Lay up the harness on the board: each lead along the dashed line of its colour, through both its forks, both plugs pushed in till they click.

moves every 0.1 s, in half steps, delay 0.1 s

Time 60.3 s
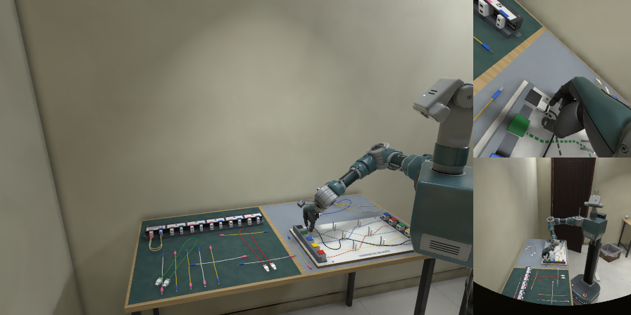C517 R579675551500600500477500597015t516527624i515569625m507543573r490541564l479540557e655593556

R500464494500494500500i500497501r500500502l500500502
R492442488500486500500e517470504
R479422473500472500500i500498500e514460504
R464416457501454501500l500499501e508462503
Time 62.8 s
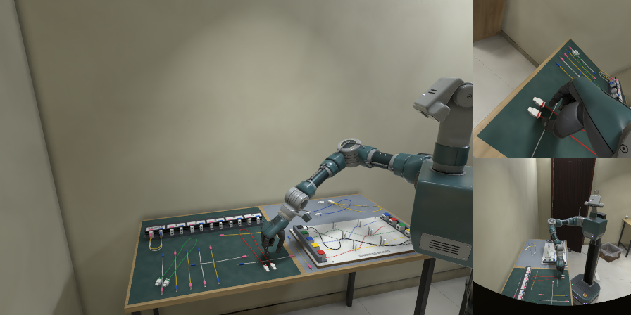C517 R531668494499600500407499464013t515527624i515566625m507544574r490540566l479539560e617585544

R503536492
R503548492500502500500
R503548495500502500500
R500538497500502500500
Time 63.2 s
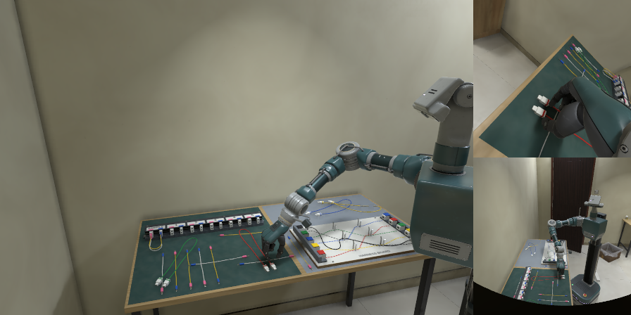C517 R531674493499600500406500465013t515527624i515566625m507544574r490540566l479539560e616590543

R500524497
R502516496
hold
hold
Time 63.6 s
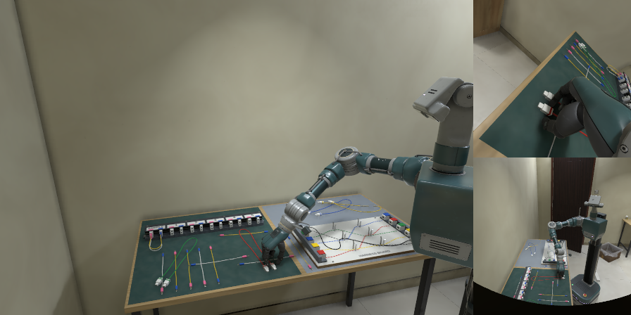C517 R531680493499600500406499465013t515527624i515566625m507544574r490540566l479539560e616594543

hold
Rt500504500i500496500
hold
R500500497i500495500
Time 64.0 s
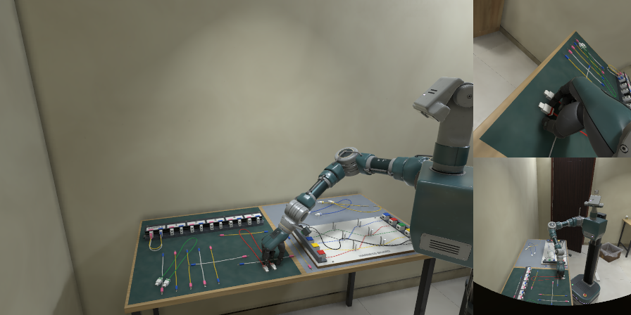C517 R531680493499600500406499465012t515528624i515565625m507544574r490540566l479539560e616594543

Rt499503500i500495500
Rt500503500i501495500
Rt500503500i501495500
Rt500502500i500497499
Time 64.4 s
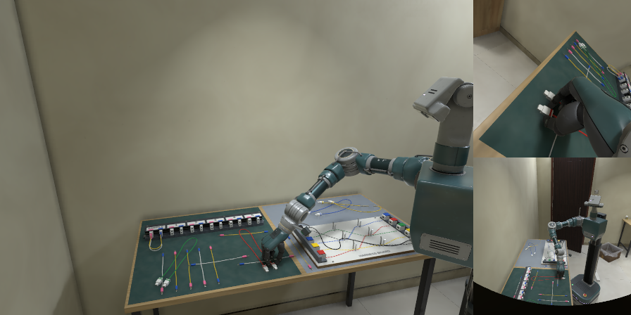C517 R531680493499600500406499465005t515532624i516560626m507544574r490540566l479539560e616594543

Rt501509497i502490496m500500498r500500498l500500499
Rt502516495i503484494m500500497r500500497l500500497
Rt502518493i503483493m500500497
R501500499t502518494m500500497r500500497l501500497
